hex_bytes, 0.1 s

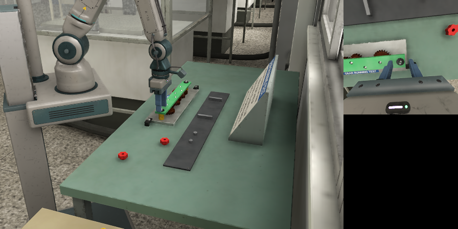R -42 563 1253, 0 100 0, -33 0 -94, 44. Base. Camera 632, 0 43 90, 100 0 0

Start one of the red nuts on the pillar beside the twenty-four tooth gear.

7F28737B87FF80174E877800800800
